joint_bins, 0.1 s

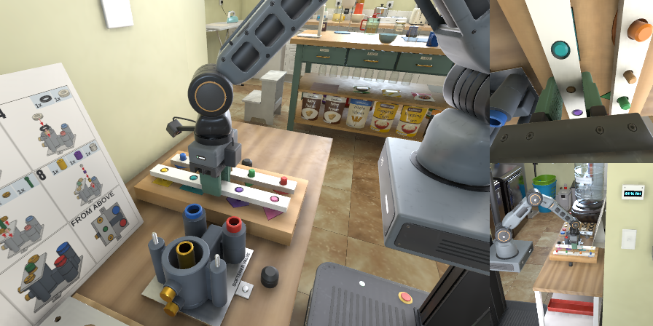R joints -25 40 97 0 43 25, 502 202 63, 0 0 -100, -1 -100 0, 30. Torso joints 511. Base. Camera 302 573 380, 30 -79 -54, -93 -36 2

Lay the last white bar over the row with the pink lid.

128 129 128 128 127 128 0 128 128 128 128
